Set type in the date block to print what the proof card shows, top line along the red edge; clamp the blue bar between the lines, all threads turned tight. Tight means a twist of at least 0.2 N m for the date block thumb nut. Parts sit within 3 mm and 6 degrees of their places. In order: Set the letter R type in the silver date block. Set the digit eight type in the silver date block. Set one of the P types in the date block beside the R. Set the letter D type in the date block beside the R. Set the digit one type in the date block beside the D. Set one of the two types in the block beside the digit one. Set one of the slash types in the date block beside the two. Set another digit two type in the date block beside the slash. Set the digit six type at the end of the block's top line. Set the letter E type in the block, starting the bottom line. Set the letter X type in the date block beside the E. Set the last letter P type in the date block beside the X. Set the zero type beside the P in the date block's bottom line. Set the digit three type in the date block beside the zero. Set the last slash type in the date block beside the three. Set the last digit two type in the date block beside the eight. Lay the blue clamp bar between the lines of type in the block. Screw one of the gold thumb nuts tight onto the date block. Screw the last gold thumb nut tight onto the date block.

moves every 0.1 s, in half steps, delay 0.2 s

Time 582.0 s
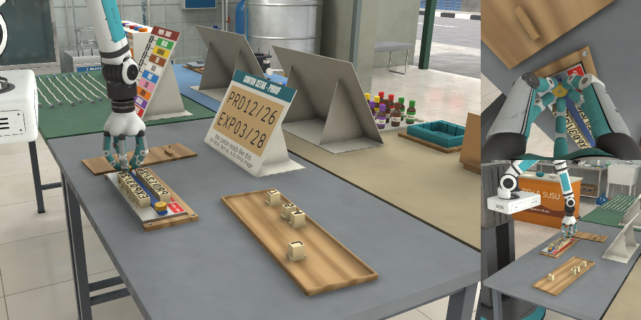C520 R427620574500600500581500441028t500476645i519491645m515514644r487518646l476497645e409463539

R499498497500398500500t500499501i504501501m501506502r498503501l499497501
R499498497500400500500t500499501m500505502l500497501
R499498497500400500500i502501501l500498501
R499498497500398500500t500499500m499502500
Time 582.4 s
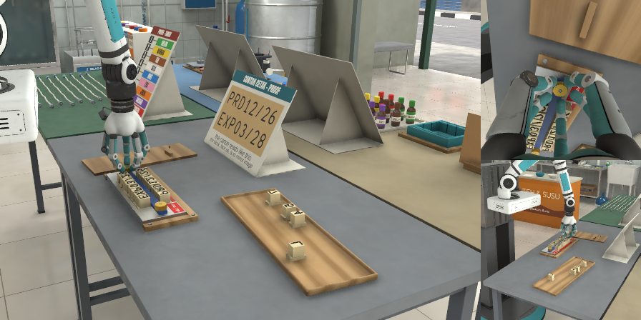C520 R427620574500600500600500504035t500475646i523492646m516519646r485521646l475494646e409463539

R499498497500406500500i501500500l500499500
R498498499500442500500i501500500m500501500
R498498499500480500500
hold
